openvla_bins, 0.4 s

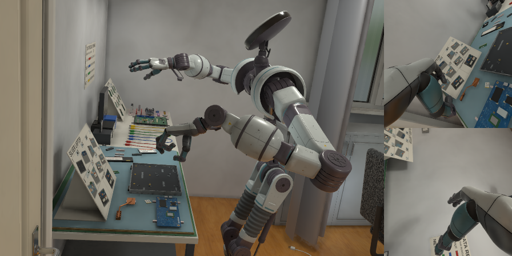R -295 -309 2177, -88 36 32, -42 -26 -87, 119, tips 21 -14 152, 33 129 154, 9 130 155. L -95 113 1496, -42 91 3, 87 41 -28, 24, tips 24 -27 133, 25 -89 135, 8 -54 93. Base. Camera 751, 11 -96 -25

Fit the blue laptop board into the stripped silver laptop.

131 183 145 107 144 90 255 128 128 128 128 128 128 128 128 128 128 128 128 128 128 128 53 128 128 128 128 128 128 128 128 128 128 128 128
